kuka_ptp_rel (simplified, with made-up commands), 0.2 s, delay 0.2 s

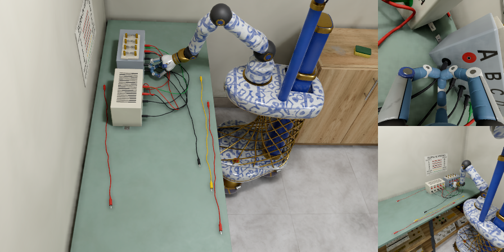R joints -17 44 -24 125 -19 -49 83, 635 -5 42, 85 8 -52, 34 -84 43, 1, tips 0 -9 133, 5 3 130, -8 7 134. Torso joints 488. Base. Camera 438 1528 1397, -2 -65 -76, -100 -6 7

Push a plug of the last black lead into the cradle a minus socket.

PTP_REL {A1 0.04, A2 0.03, A3 0.04, A4 -0.16, A5 -0.04, A6 0.11, A7 0.04}
GRIP(5.3)
